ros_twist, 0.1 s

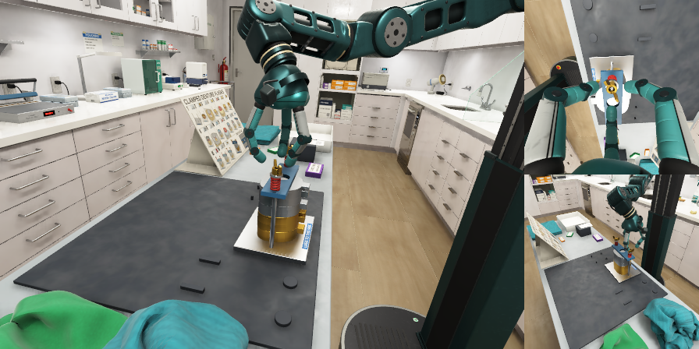R 552 303 1116, 0 0 -100, 77 -64 0, 45, tips 0 -31 152, 27 15 152, -27 15 152. Base. Camera 522 826 1287, 10 -92 -38, -99 -13 5

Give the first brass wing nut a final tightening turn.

twist: {linear: {x: 0.003, y: -0.009, z: -0.032}, angular: {x: 0.00, y: 0.00, z: 0.00}}
gripper: {position: 0.042}
thumb: {thumb_x: 0.000, thumb_y: 0.015, thumb_z: -0.001}
index: {index_x: -0.018, index_y: -0.011, index_z: 0.000}
middle: {middle_x: 0.013, middle_y: -0.012, middle_z: -0.002}
cmd_vel: {linear: {x: 0.000, y: 0.000}, angular: {z: 0.00}}
